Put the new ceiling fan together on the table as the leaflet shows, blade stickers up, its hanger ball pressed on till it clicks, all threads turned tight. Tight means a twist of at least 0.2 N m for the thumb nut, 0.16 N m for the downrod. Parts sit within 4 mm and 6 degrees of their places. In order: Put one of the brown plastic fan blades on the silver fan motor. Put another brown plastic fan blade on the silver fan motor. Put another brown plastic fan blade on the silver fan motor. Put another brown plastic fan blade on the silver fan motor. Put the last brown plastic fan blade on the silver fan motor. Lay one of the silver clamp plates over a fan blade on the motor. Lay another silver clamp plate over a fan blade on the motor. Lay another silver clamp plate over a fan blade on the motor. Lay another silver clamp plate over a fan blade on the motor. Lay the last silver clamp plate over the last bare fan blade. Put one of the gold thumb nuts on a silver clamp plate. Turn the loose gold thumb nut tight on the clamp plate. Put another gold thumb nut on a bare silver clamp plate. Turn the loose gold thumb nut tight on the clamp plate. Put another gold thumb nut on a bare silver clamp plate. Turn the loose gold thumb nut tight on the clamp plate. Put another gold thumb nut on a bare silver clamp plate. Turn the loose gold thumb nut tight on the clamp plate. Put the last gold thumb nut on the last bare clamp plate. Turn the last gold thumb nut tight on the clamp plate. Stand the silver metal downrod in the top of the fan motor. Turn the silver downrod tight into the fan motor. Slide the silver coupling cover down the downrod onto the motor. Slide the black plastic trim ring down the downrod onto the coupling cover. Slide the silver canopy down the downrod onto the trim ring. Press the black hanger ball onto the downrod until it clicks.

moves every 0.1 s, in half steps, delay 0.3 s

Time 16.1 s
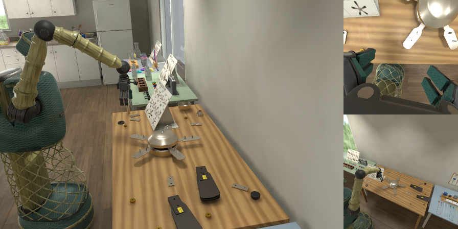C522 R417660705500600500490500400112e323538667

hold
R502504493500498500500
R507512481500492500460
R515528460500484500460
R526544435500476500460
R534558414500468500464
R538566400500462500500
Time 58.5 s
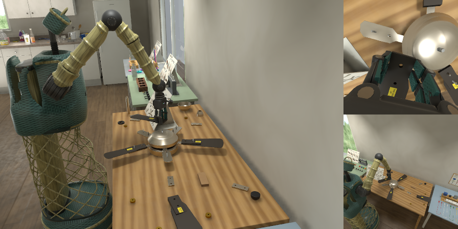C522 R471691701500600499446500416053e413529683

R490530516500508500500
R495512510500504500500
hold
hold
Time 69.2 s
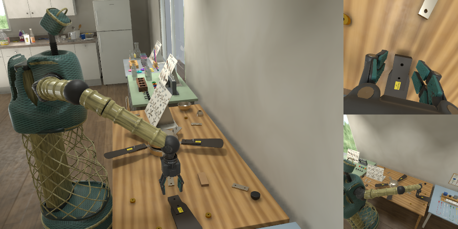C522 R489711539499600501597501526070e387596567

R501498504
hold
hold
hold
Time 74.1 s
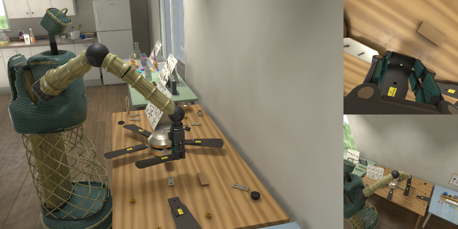C522 R499697601501600500526500404053e406562605

R513468620500586500500e519468620
R513478620501586502500e517480620
R515490619501584502500e519490626
R513502615502582499500e517500620
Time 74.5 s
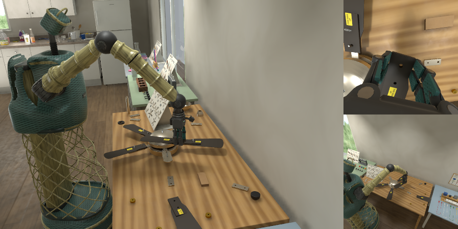C522 R502690627501600500462500407053e412552632

R513508613502580499500e513506609
R510514612500580500500e512516610
R511520616500582500500e510524618
R512526618502584499500e507534623
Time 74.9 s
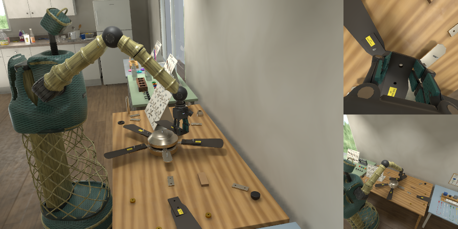C522 R505688652500600500414500448053e416549659

R511528616502584499500e506540620
R508538598502570499500e509542583
R508546571500552500500e513538536
R504544545502536499500e514528504
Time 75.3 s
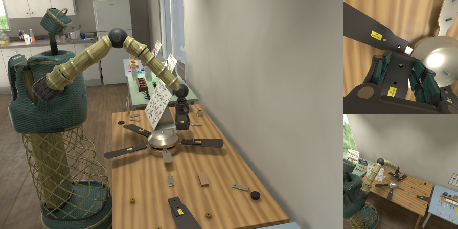C522 R507693677500600500400500509053e418554685

R504530526502520499500e511518494
R500514513502508499500
hold
hold
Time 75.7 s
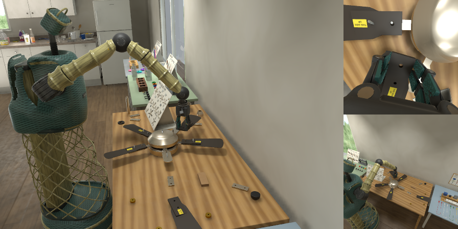C522 R509702691500600499410500543053e420562697

hold
hold
hold
hold
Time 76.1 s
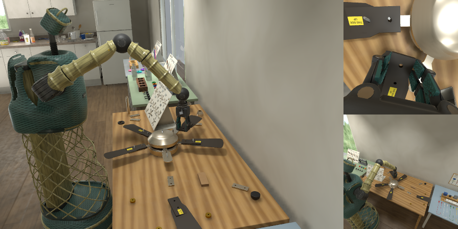C522 R509703692500600500411500545053e421564696

hold
R502500499
hold
R499500498
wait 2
R490498509e497490490
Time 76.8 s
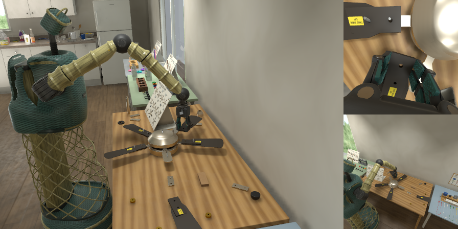C522 R509704692500600500411500545053e421564696

R476500518e494480481
R455498531502502499500e486468483
R440498544e483462485
R437500547e483464485
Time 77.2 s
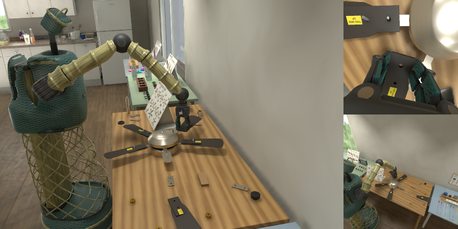C522 R508704693500600499411500545053e421563696

R444500543e486470483
R463506528e494484487
R481508512e501498496
R493508504e501502497
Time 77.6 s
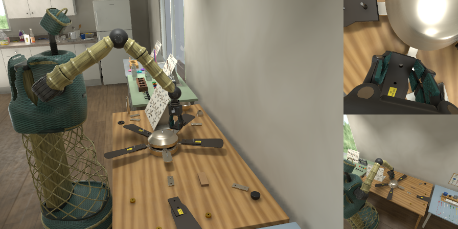C522 R495704702500600500411500546053e418556693

Re501502497
hold
hold
R500502500
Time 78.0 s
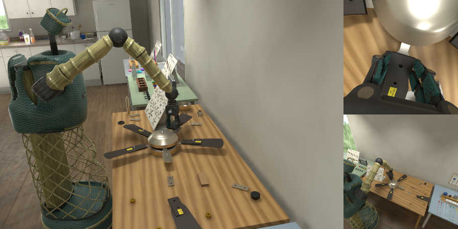C522 R492705704500600500411500546053e417554692

R498506501
R498510501
R500510500499500498500
R500510500
R501510502
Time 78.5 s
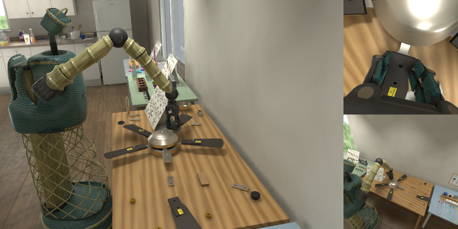C522 R491706704500600500411500546053e417555692

R500510500
R500508500
R498508501
R498510501
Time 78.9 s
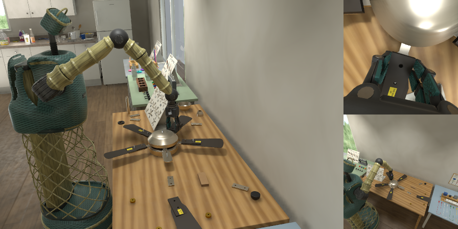C522 R492709704500600500411500546053e418556693

R500512500
R501510502
R501510502
R500510500
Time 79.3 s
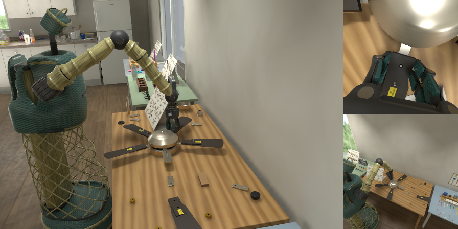C522 R491711704500600500411500546053e419558693

R500510500
R500508500
R500498500
hold
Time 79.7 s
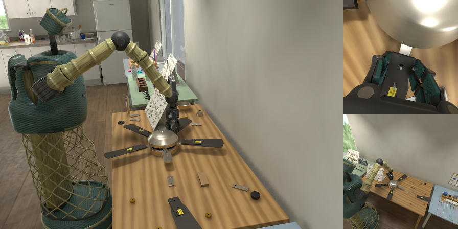C522 R491714704500600500411500546053e420560693

hold
hold
hold
hold
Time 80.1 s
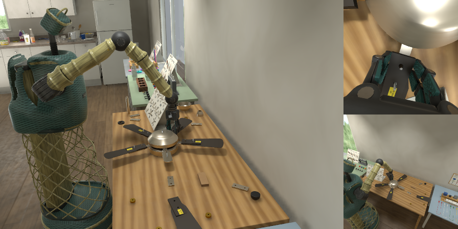C522 R492714704500600500411500546053e420560693

R500500500500500500513
hold
hold
hold
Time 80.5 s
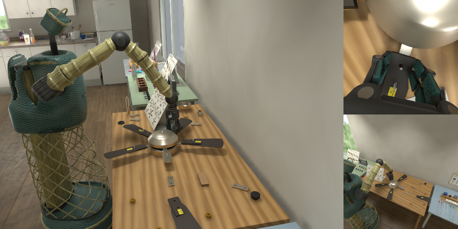C522 R492714704500600500411500546054e420560693

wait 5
R499500503
hold
hold
hold
R499484498
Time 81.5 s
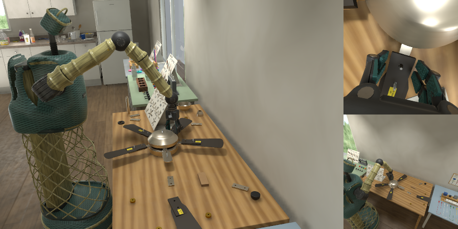C522 R492714705500600500411500546067e420560693

R499466496500496500500
R500436487500488500500
R497414471500474500481
R498410442500452500500
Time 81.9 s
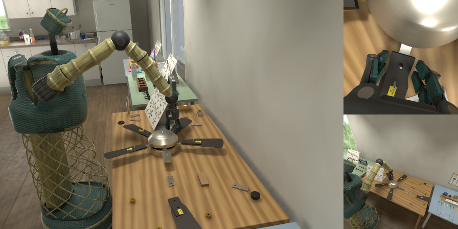C522 R492712704500600500411500545067e419559694

R498424419501430502500e480448389
R497452404499418503500e488468370
R498478400498412501500
R496492401501412502500
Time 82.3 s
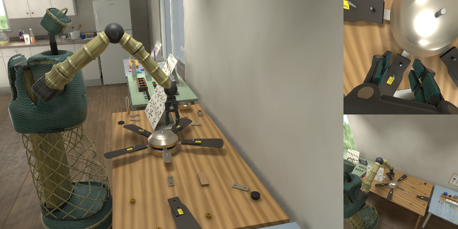C522 R491694696501600500402501519047e414547685

R494498401501412502500
R496506401500412500500
R496512401500412500500e489528373
R496516401498412501500e485536373
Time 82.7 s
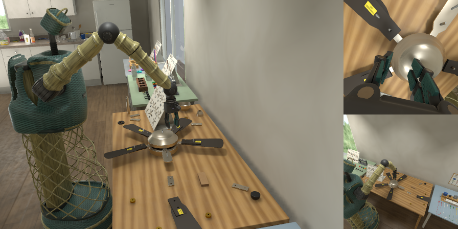C522 R490690674500600500411500455048e412543657

R496516401498412501500
R497516403500412500500
R496516401500412500500
R496518401500412500500e470550392
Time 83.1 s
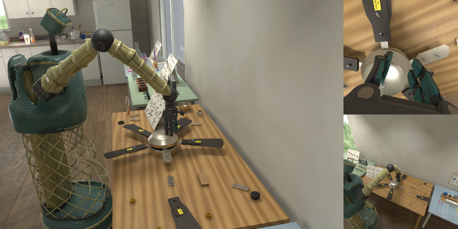C522 R489692653500600500458500409048e409549629

R496520401500412500500e468554397
R496522401499412498500e464556405
R494522401497410499500e462556413
R494522401497410499500e462556420
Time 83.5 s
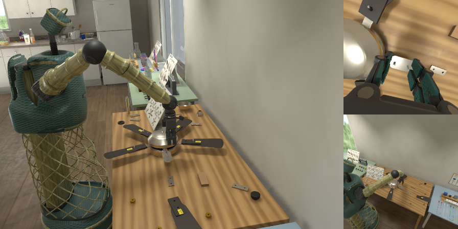C522 R489696631499600501522501403048e403559604

R497524403500412500500e464558427
R495540403500414500500e469562436
R496554407500416500500e476570445
R496558420497426499500e482564457
